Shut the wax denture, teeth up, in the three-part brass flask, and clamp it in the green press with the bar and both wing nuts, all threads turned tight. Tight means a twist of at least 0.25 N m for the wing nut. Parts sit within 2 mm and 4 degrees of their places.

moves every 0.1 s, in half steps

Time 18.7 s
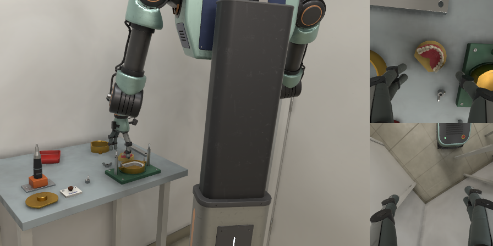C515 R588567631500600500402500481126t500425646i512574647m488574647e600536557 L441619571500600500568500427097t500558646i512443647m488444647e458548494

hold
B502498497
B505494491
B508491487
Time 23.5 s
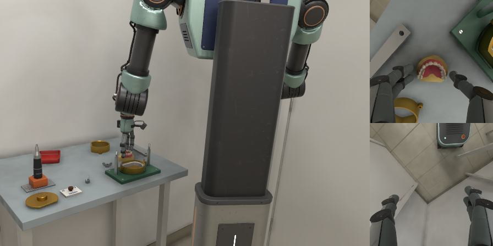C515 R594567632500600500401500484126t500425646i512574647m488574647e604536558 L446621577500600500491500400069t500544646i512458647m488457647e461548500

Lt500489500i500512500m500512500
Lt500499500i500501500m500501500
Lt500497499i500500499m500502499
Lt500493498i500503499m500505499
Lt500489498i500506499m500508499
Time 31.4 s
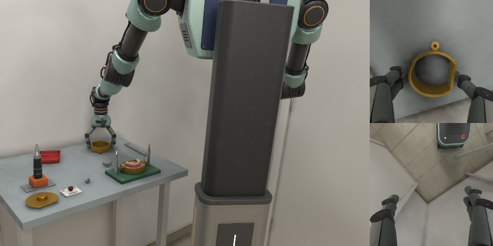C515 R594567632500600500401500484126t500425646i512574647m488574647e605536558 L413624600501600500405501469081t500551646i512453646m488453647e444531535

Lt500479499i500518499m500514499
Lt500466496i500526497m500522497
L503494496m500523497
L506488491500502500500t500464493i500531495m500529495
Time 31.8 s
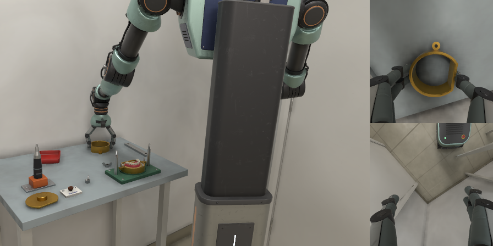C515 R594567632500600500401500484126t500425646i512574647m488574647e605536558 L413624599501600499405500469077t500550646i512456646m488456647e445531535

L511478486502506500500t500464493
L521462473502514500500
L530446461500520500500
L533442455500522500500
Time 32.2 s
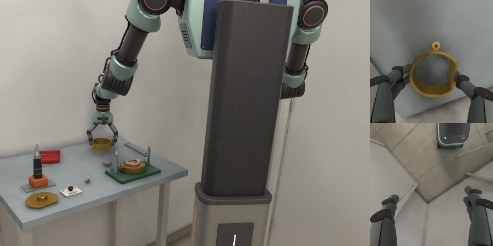C515 R594567632500600500401500484126t500425646i512574647m488574647e605536558 L417618595500600500403500478077t500550646i512456646m488456647e445538523

L537440452500524500500
L545438443500530500500
L555432435500536500500
L561442424500542500500
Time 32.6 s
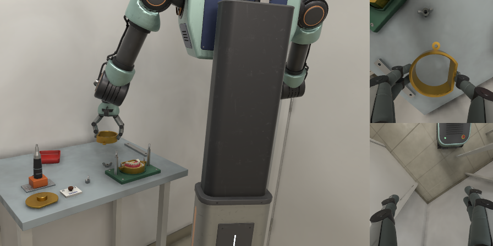C515 R594567632500600500401500484126t500425646i512574647m488574647e605536558 L426606583500600500400500499077t500550646i512456646m488456647e444543505

L569462413500548500500
L577480402500552500500
L577490404500552498500
L579500403498552498500
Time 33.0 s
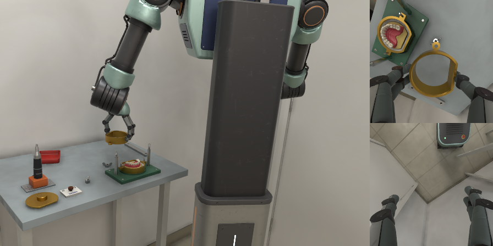C515 R594567632500600500401500484126t500425646i512574647m488574647e605536558 L441601564500600500406500535077t500550646i512456646m488456647e448544484

L576508406500550500500
L574522408500550500500
L564536418500544500500
L548534440498532500500
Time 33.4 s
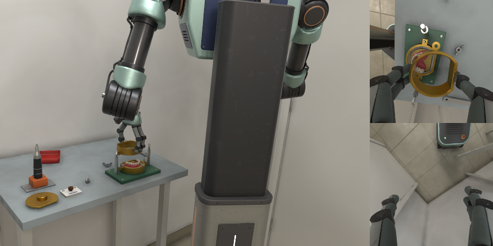C515 R594567632500600500401500484126t500425646i512574647m488574647e604535558 L455604547500600500422500562077t500550646i512456646m488456647e462543465

L529522463498518500500
L511510484500508500500
L501504496
L498502498
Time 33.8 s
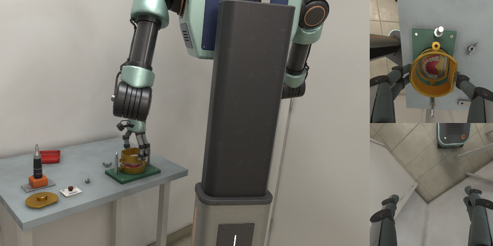C515 R594567632500600500401500484126t500425646i512574647m488574647e604535558 L460609540500600500430500572077t500550646i512456646m488456647e468542461

L500498498
hold
hold
hold
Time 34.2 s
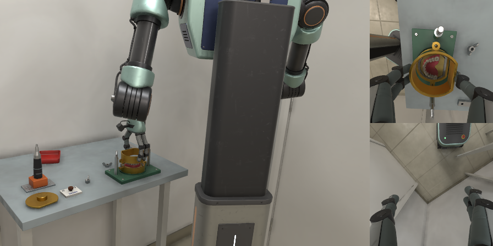C515 R594567632500600500401500484126t500425646i512574647m488574647e604535558 L460610540500600500430500571077t500550646i512456646m488456647e468542461

L500500498500502500500
L500506498500504500500
L500512498
L500516498
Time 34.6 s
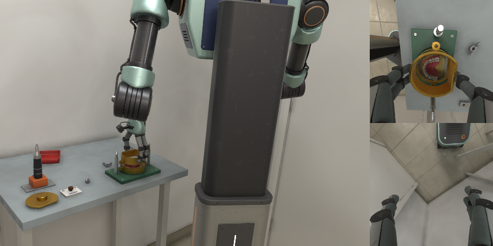C515 R594567632500600500401500484126t500425646i512574647m488574647e604535558 L460611540500600499431500573077t500550646i512456646m488456647e468543462

L500518498
L500514498
L500508498
L500502498
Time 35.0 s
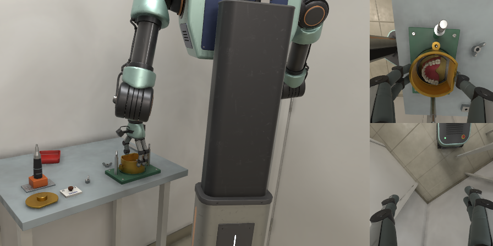C515 R594567632500600500401500484126t500425646i512574647m488574647e604535558 L460615540500600499431500573077t500550646i512456646m488456647e469543462

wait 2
L500500498t500469496i500525498m500526496
Lt500484501i500511501m500509501
Lt500503504i500496504m500495504
Lt500518502i500477501m500477501
Lt500523499i500472499m500472499
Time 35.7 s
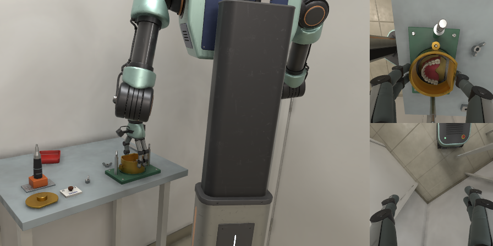C515 R594567632500600500401500484126t500425646i512574647m488574647e604535558 L460615540500600499431500573090t500555649i512449650m488448650e469543462

Li500478497m500478497
Lt500510497
Lt500503499
Lt500503499i500498499
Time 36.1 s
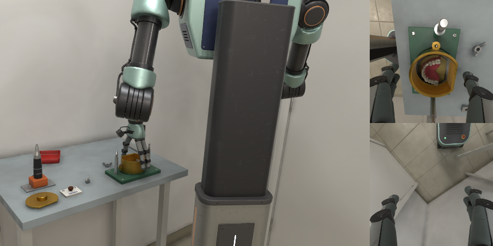C515 R594567632500600500401500484126t500425646i512574647m488574647e604535558 L460615540500600500431500573126t500574646i512427647m488427647e469543462

Lt500502500
L494496491t500501500
L485492481
L461490458
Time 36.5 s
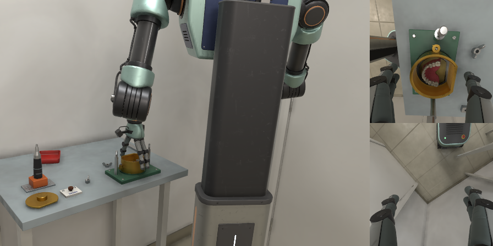C515 R594567632500600500401500484126t500425646i512574647m488574647e604535558 L459615539500600500431500573126t500575646i512426646m488427647e467542461

L432490437
L406494434
L389498449
L385504475
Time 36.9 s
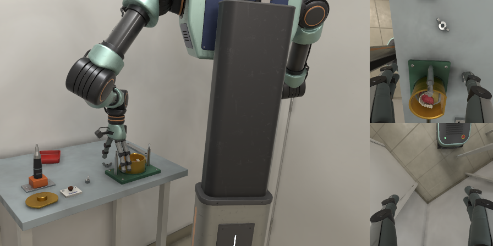C515 R594567632500600500401500484126t500425646i512574647m488574647e604535558 L441614527500600500431500573126t500575646i512426646m488427647e438527453

L386508499
L415506511
L454502508
L484500501
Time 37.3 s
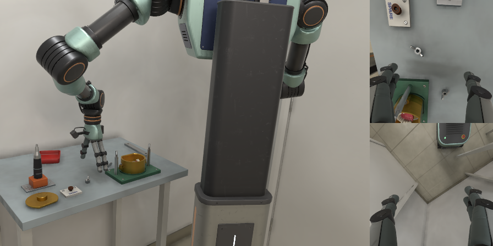C515 R594567633500600500401500484126t500425646i512574647m488574647e604535558 L422615528500600499431501572126t500575646i512426646m488427647e423518458

L496498497
hold
hold
hold
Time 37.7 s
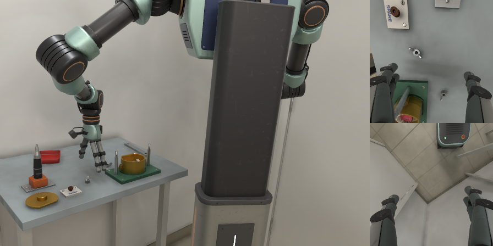C515 R594567632500600500401500484126t500425646i512574647m488574647e604535558 L422615527500600500431500573126t500575646i512426646m488427647e423518458

B502495507
B507485521
B514472538
B520462553
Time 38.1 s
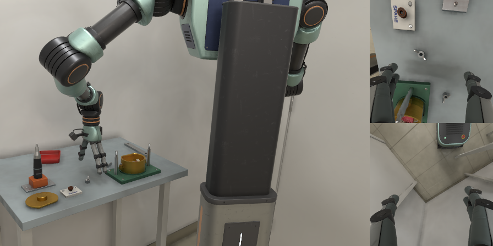C515 R589567638500600500402500478126t500425646i512574647m488574647e605535566 L424616524500600500427500569126t500575646i512426646m488427647e430518455

B524455562
B526451569
B526451569
B524455564
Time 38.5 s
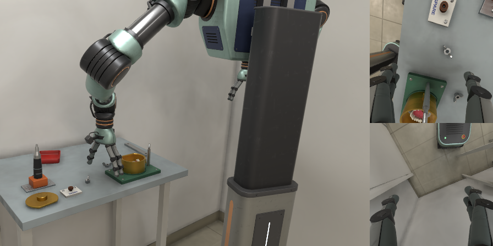C515 R581568658500600500407500462126t500425646i512574647m488574647e606535591 L436615518500600500417500556126t500575646i512426646m488427647e455518450

B520463553
B514473539
B507486521
hold
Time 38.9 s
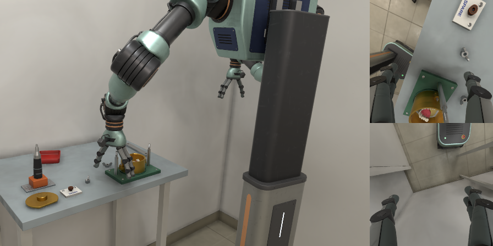C515 R568568674500600499414500449126t500425646i512574647m488574647e604535607 L445615514500600499410500543126t500575646i512426646m488427647e471518448

hold
hold
hold
hold
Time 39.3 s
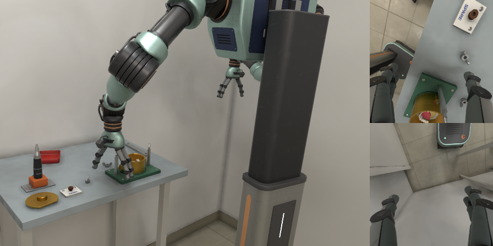C515 R567567671500600500414500449126t500425646i512574647m488574647e604535607 L444615512500600500410500543126t500575646i512426646m488427647e471518448

hold
hold
hold
hold
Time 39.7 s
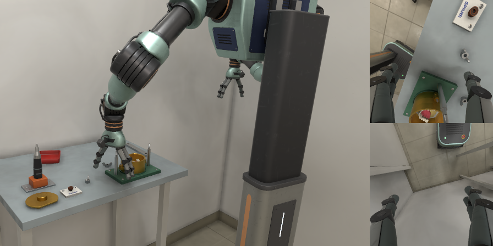C515 R568568673500600500414500449126t500425646i512574647m488574647e604535607 L445615513500600499410500543126t500575646i512426646m488427647e471518448

hold
L493498493500496500500t500496500i500505501m500504500
L481498484500488500500t500488500i500513501m500511500
L452500461500476500500i500512500m500511500
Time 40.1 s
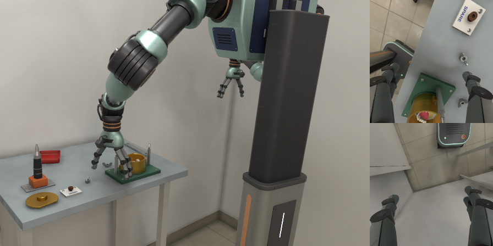C515 R568567672500600500414500449126t500425646i512574647m488574647e604535607 L443615511500600500408500539121t500570646i512431647m488432647e469516448

L424502437500462500500t500490499i500510499m500510499
L403504421500452500500t500493499i500510499m500510499
L394504415500446500500t500494500i500511500m500510500
L390504413500444500500t500494500i500512500m500511500
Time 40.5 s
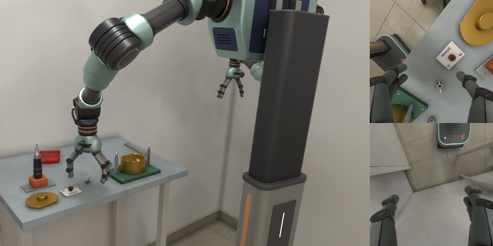C515 R568567673500600500414500449126t500425646i512574647m488574647e604535607 L427616499501600499401501514099t500559646i512444647m488444647e458504448

L394504415500446502500t500494500i500512498m500512499
L401502421500450502500t500492500i500512493m500511495
L413500429500456502500t500492500i500513488m500512490
L440500450500468502500t500491499i500512486m500513485
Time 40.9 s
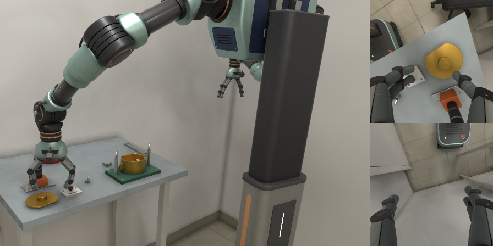C515 R568567672500600500414500449126t500425646i512574647m488574647e604535607 L402617480501600500404501472072t500550646i512462640m488460642e454505452

L469500472500482502500t500491495i500504493m500510488
L490498488t500491491i500503495m500503493
Lt500491488i500502498m500501498
L504498499500500500500t500488491i500501500m500502500
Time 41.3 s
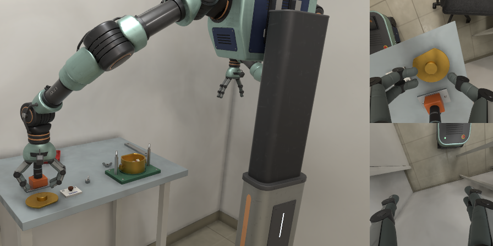C515 R568567672500600500414500449126t500425646i512574647m488574647e604535607 L398618477500600500407500464052t500538637i512469631m488469630e454507454

Lt500488498i500506497m500507498
L502498498t500501500i500501500m500501500
Lt500502496
L502500498t500501495i500498501m500497501
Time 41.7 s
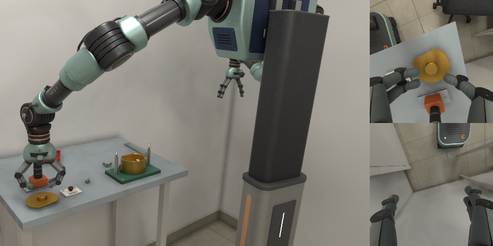C515 R568567672500600500414500449126t500425646i512574647m488574647e604535607 L398618476501600500407501464044t500532633i512471631m488472630e454507454

L504504499t500495498i500504498m500504499
L504514499500498500500t500502502i500499500m500499501
L504528499t500500499m500498500
L504538499500498500500t500501499
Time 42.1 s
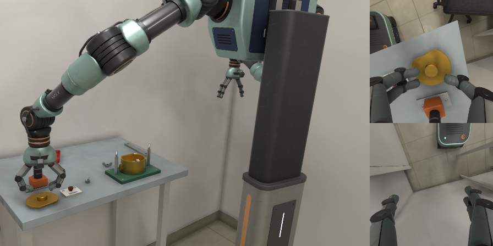C515 R568567672500600500414500449126t500425646i512574647m488574647e604535607 L398621476501600500407501463043t500532631i512471630m488472630e456511456

L504536499
L504528501
L502516500
L502506498
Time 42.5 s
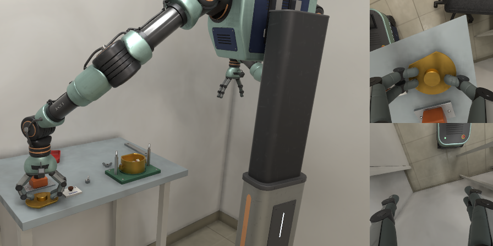C515 R568567672500600500414500449126t500425646i512574647m488574647e604535607 L398627476501600500407501463044t500531630i512470631m488470630e457518461

hold
hold
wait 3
L502496500
hold
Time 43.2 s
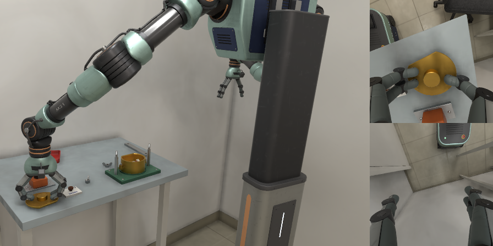C515 R568567672500600500414500449126t500425646i512574647m488574647e604535607 L398628476501600500407501463044t500531630i512470631m488470630e458518461

hold
Lt500496500i500503500m500502500
Lt500487500i500511500m500511500
Lt500487500i500512500m500512500
Lt500490500i500512500m500512500
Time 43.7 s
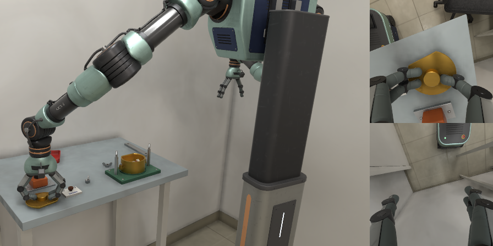C515 R568567672500600500414500449126t500425646i512574647m488574647e604535607 L398628476501600500407501463031t500524630i512476631m488475630e458518461

Lt500504499i500500499m500499500
Lt500500496i500503497m500501498
Lt500491492i500508494m500507495
Lt500486492i500512494m500511494
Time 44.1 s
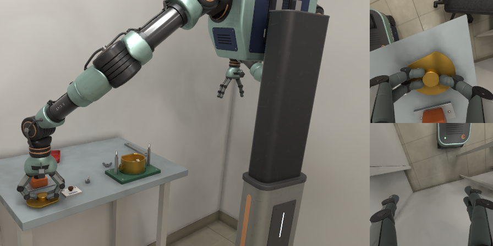C515 R568567672500600500414500449126t500425646i512574647m488574647e604535607 L398628476501600500407501463023t500521628i512481629m488481629e458518461

Lt500492496i500508496m500506497
L504494501t500489496i500511496m500510497
L504490503500498502500i500512496
L507476516500484502500t500487494i500513495m500512496
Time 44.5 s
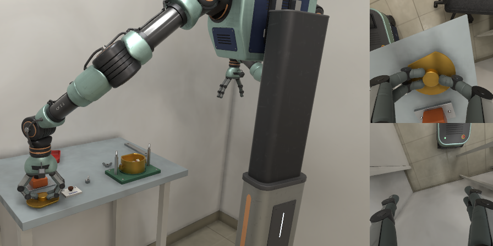C515 R568567672500600500414500449126t500425646i512574647m488574647e604535607 L399628477501600500407500462022t500520628i512481630m488481630e458518460

L510462534500468500500t500485492i500515493m500514494
L517448554500452500500t500484491i500516491m500514492
L524442569500438500500t500482490i500518490m500516491
L527438576500430500500
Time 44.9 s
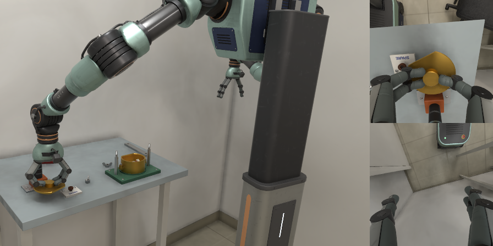C515 R568567672500600500414500449126t500425646i512574647m488574647e604535607 L401620485500600500420500440022t500520629i512482631m488481631e455510455

L529440576500428500500
L531438577500426500500
L535440576502424500500
L536440570502422500500
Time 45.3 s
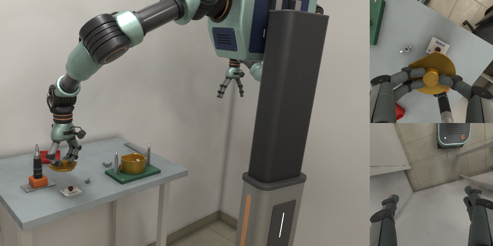C515 R568567672500600500414500449126t500425646i512574647m488574647e604535607 L407607503500600500467500405022t500520629i512482631m488481631e451502454

L540440568500422498500
L548444568500420498500
L555452567500416500500
L561462564500412500500
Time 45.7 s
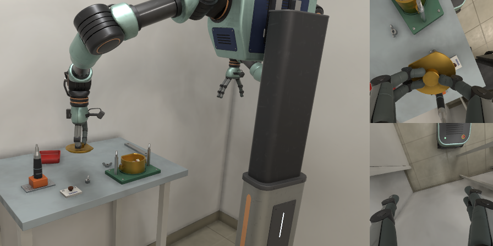C515 R568567672500600500414500449126t500425646i512574647m488574647e604535607 L415597516500600500517500401022t500520629i512482631m488481631e447498456

L570476562502410500500
L581486560502406500500
L589494555500402500500
L594500552500400500500
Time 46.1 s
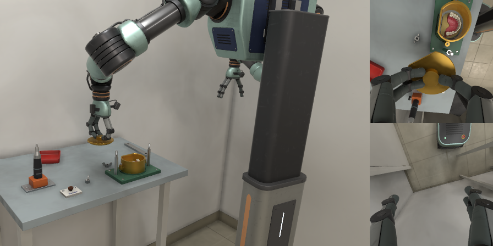C515 R568567672500600500414500449126t500425646i512574647m488574647e604536607 L433593530500600500580500440022t500520629i512482631m488481631e456514457

L601510547500400500500
L602520543500402500500
L592532533500416500500
L575540526502434500500
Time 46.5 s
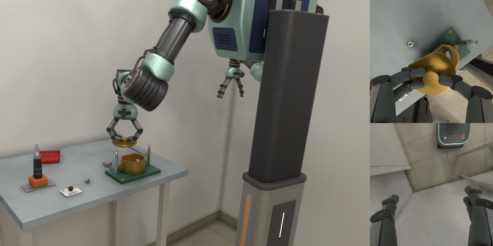C515 R568567672500600500414500449126t500425646i512574647m488574647e604535607 L452598540500600500600500504022t500520629i512482631m488481631e479535464

L546544513500460500500
L524542504500480500500
L506534501
L500524498t500482491m500517491
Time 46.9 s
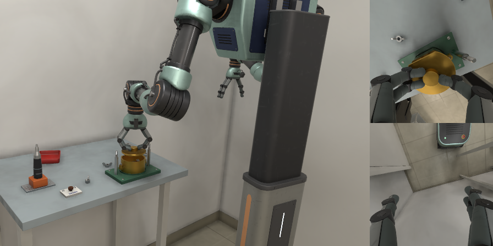C515 R568567673500600500414500449126t500425646i512574647m488574647e604535607 L459607542500600500597500524022t500520629i512482631m488481631e492542469

L500510498
L502502498
L502498498
hold
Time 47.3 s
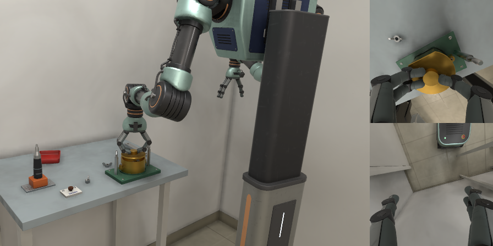C515 R568567673500600500414500449126t500425646i512574647m488574647e604535607 L459610542500600500597500523021t500520629i512482631m488481631e493542470

hold
hold
L501498496
L503500496
L503504496
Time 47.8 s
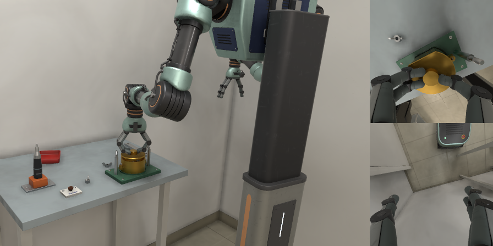C515 R568567673500600500414500449126t500425646i512574647m488574647e604535607 L459610541500600500597500523021t500520629i512482631m488481631e493542469

L502510498
L502512498
L502508498
L502502500
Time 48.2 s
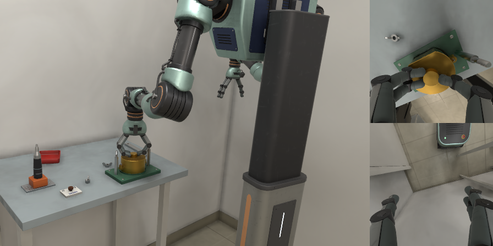C515 R568567673500600500414500449126t500425646i512574647m488574647e604535607 L459612541500600500597500523021t500520630i512482631m488482631e494542470

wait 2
L500502498t500486493i500514492m500513492
L500500498t500495498i500505498m500505498
Lt500501500i500499500m500499500
L502496498t500502500i500498500m500498500
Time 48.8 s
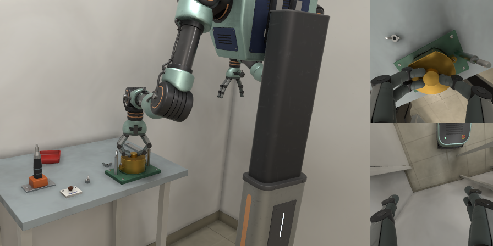C515 R568567673500600500414500449126t500425646i512574647m488574647e604535607 L459612541499600500597500523022t500521630i512482631m488482631e494543470

L500488500t500503500i500496500m500496500
L499474506500498500500t500504500i500496500m500496500
L499446528500494500500t500507500i500491500m500492500
L496424556500488500500i500493500
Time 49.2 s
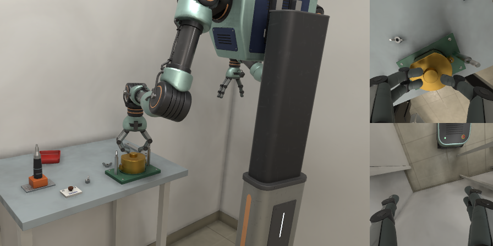C515 R568567672500600500414500449126t500425646i512574647m488574647e604535607 L459607544500600500597500525032t500526630i512476631m488476631e492543472

L491432592500480502500
L490460620500474502500i500499499
L490498632500472500500
L489526634500470500500
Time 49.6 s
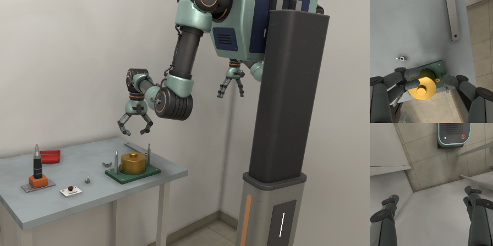C515 R568567673500600500414500449126t500425646i512574647m488574647e604535607 L456598567499600500591501541041t500530630i512472631m488472631e495549498

L490550622500472502500
L490564612500476502500
L490566596500478502500
L492558586502480502500
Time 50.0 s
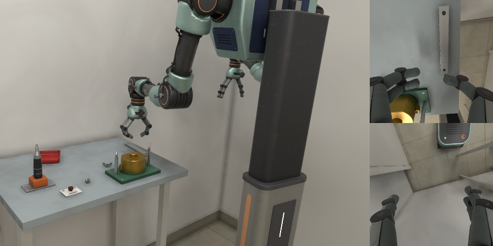C515 R568567673500600500414500449126t500425646i512574647m488574647e604536607 L454611592499600498582502557041t500530630i512472631m488472631e495546524

L492552578502482502500
L494536556502488502500
L497522536502492500500
L499510514502496500500
